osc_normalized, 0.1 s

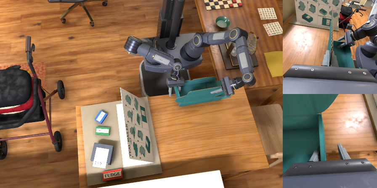R 452 -82 876, 56 -6 -82, 2 -100 9, 50. L 538 120 1053, -2 -82 -57, -100 -3 8, 3. Base. Camera 1148 -443 2575, -39 7 -92, 14 99 2

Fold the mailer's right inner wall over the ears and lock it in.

[0.028, 0.000, 0.007, 0.022, -0.001, 0.012, 0.09, 0.000, 0.000, 0.000, 0.000, 0.000, 0.000, 1.00, 0.000, 0.000, 0.000]
